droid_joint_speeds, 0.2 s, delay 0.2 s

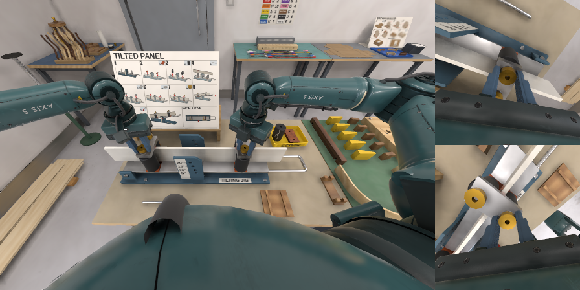R joints 86 52 -88 122 -92 91 -57, 378 -186 178, 0 0 -100, -80 -60 0, 29. L joints 95 37 -98 99 -87 84 57, 467 142 177, 0 0 -100, 9 100 0, 28. Torso joints 421. Base. Head -15 49. Camera 105 -20 546, 64 -17 -75, -26 -97 0

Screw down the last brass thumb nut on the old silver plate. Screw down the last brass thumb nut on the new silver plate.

[0.04, 0.02, -0.03, 0.01, 0.02, -0.02, 2.26, 0.84, -0.03, 0.02, 0.05, 0.03, -0.04, 0.01, -2.21, 0.83, -0.004, 0.000, 0.000, 0.00, 0.00, 0.00]
